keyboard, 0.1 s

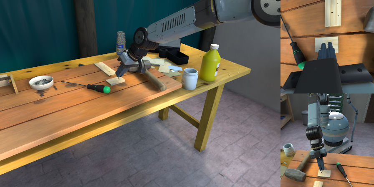R -83 393 818, -52 81 25, 68 22 70, 5. Camera 437, 2 52 85, 100 -4 0

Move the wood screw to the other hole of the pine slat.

> a6 r1 s4 i1 l3 x5
